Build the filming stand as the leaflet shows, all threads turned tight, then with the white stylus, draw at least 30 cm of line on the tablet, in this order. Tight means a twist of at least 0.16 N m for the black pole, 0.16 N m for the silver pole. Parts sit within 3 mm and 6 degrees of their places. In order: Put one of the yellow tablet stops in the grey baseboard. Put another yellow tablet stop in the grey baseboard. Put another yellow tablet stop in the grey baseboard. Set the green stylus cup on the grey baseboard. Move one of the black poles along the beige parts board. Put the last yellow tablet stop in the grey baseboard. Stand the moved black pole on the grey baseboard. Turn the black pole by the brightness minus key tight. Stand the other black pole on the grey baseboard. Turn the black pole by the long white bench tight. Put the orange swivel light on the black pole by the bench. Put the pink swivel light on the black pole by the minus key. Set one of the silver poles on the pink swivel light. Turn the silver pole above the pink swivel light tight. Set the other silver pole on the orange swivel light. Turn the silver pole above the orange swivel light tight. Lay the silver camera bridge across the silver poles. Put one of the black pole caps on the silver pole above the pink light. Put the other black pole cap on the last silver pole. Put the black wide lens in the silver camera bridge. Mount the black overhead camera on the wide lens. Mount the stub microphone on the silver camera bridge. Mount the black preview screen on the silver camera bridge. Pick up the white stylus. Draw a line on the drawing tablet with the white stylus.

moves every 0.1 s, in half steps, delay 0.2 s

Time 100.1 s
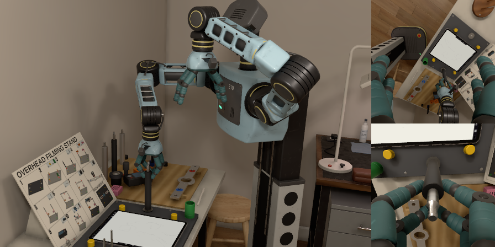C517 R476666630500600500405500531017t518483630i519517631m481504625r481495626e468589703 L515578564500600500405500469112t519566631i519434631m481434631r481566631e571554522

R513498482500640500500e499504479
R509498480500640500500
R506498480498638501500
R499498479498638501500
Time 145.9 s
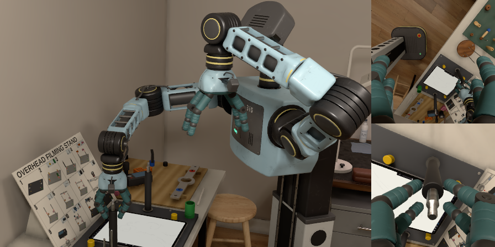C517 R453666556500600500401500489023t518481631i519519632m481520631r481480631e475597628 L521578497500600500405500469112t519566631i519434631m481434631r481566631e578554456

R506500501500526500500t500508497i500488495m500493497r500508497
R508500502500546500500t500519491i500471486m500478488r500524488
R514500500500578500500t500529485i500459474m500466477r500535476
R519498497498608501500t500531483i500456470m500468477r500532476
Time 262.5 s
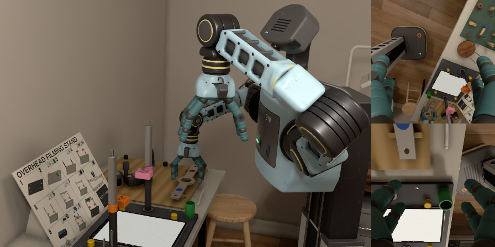C517 R511672640498600493596500474084t519450631i519550631m481550631r481450631e577595674 L519578483500600500401500489112t519566631i519434631m481434631r481566631e565554432

R506548643508500497500e511502498
R498548641508500497500e489506502
R487544639509500499500e473506506
R480540629
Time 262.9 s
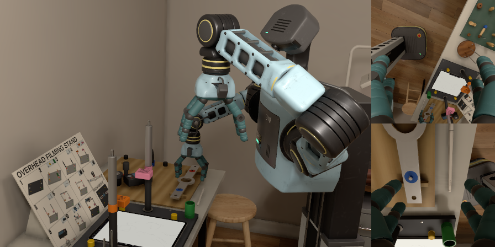C517 R514681664500600496597499474084t519450631i519550631m481550631r481450631e584595673 L519578483500600500401500489112t519566631i519434631m481434631r481566631e565554432

R480530606
R482520580
R490510547504500500500
hold
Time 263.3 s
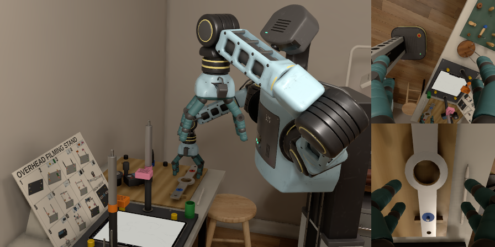C517 R511688685500600498597499474084t519450631i519550631m481550631r481450631e578596674 L519578484500600500401500489112t519566631i519434631m481434631r481566631e565554432

hold
hold
hold
hold
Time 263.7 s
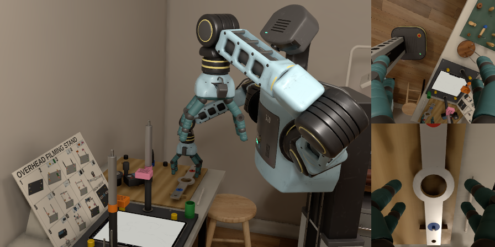C517 R510689689501600499597499474084t519450631i519550631m481550631r481450631e574595675 L519578484500600500401500489112t519566631i519434631m481434631r481566631e565554432

hold
R501500497
R502500496
hold
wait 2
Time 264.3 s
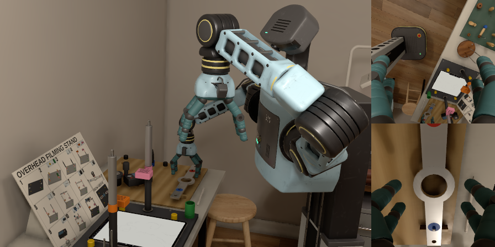C517 R509689689501600500596499474084t519450631i519550631m481550631r481450631e574595675 L519578484500600500401500489112t519566631i519434631m481434631r481566631e565554432

R503520498501500502500e485488502
R503540498e469486503
R503548498e463488502
R502538499e468494502
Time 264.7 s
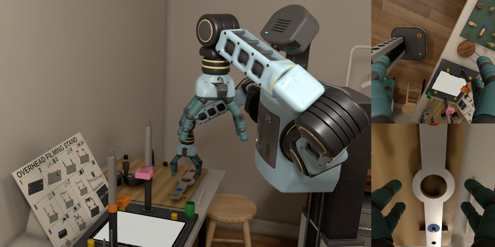C517 R510691689500600500597500474084t519450631i519550631m481550631r481450631e573595675 L519578484500600500401500489112t519566631i519434631m481434631r481566631e565554432

R502522499
hold
hold
hold
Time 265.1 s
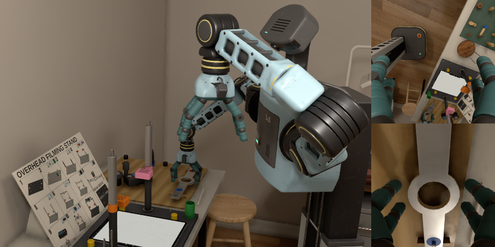C517 R509697689500600500597500474084t519450631i519550631m481550631r481450631e567593675 L519578484500600500401500489112t519566631i519434631m481434631r481566631e565554432

hold
R502500499t500506500i500495500m500495500r500506500
R502502499t500512500i500489500m500488500r500512500
Ri500489500r500512500
Rt500511500i500489500m500489500r500512500
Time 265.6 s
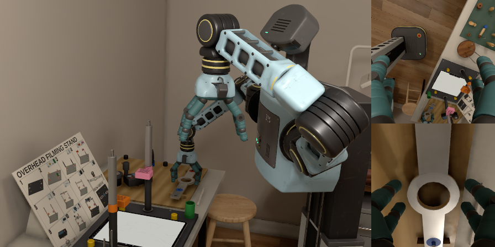C517 R510697689500600500597500474082t519451631i519549631m481549631r481451631e567593675 L519578484500600500401500489112t519566631i519434631m481434631r481566631e565554432

Rt500512500i500489500m500488500r500512500
Rt500501500i500499500m500499500r500501500
Rt500518497i500471494m500471494r500528494
R502494499t500536487i500446476m500446475r500552476
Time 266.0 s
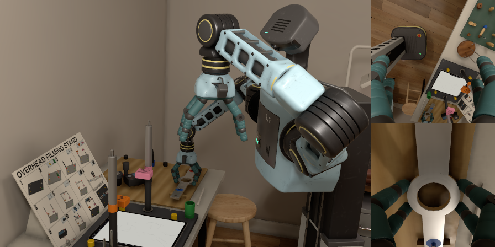C517 R510698689500600500597500474061t519463632i519540631m481539631r481463631e567593675 L519578484500600500401500489112t519566631i519434631m481434631r481566631e565554432

R503476498t500548476i500434456m500434455r500564456e513494501
R502450492t500547477e533488500
R505420471t499545478
R507400448
R508388424
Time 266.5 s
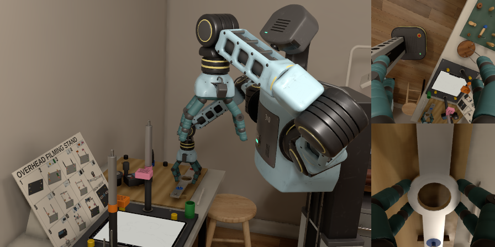C517 R510695688500600500597500474057t520465630i519538631m481537631r481465631e569592675 L519578484500600500401500489112t519566631i519434631m481434631r481566631e565554432

R506388409
R501394397
R498400392e523498495
R494404390e509506499
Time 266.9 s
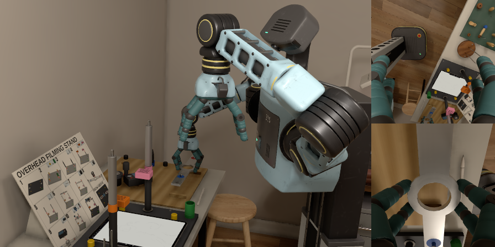C517 R510677677500600501596500474057t519465630i519538631m481537631r481465631e580590674 L519577484500600500401500489112t519566631i519434631m481434631r481566631e565554432

R488404389
R486406388
R482408386
R478410384
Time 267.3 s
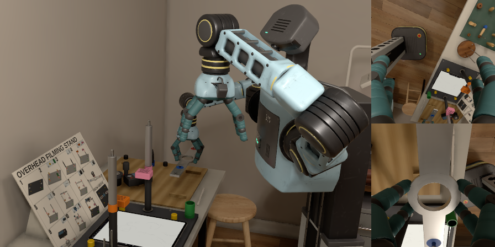C517 R509660659500600501596501474057t519465630i519538631m481538631r481465631e583590674 L519578484500600500401500489112t519566631i519434631m481434631r481566631e565554432

R473412384
R469412385
R466412387
R460414385
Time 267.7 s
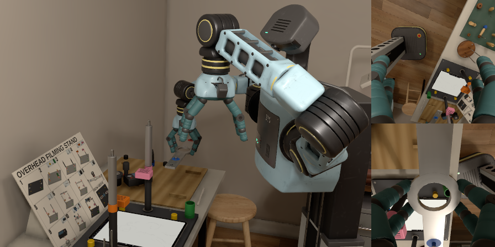C517 R505644639500600501596500474057t519465630i519538631m481537631r481465631e572589675 L519578484500600500401500489112t519566631i519434631m481434631r481566631e565554432

R457416385
R453418385e366464457
R450418387e369458444
R445420391e379450433
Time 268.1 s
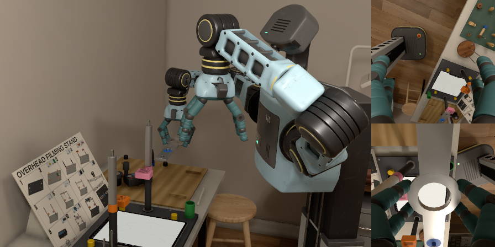C517 R497629620500600501596500474057t519465630i519538631m481537631r481465631e550587674 L519578484500600500401500489112t519566631i519434631m481434631r481566631e565554432

R440422391
R436428396
R436438403
R444456424
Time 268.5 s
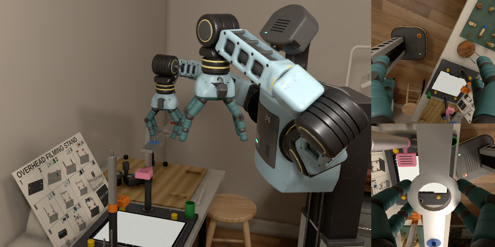C517 R487616601501600501596500474057t519465630i519538631m481537631r481465631e527579663 L519578483500600500401500489112t519566631i519434631m481434631r481566631e565554432

R457474444
R476488470
hold
hold
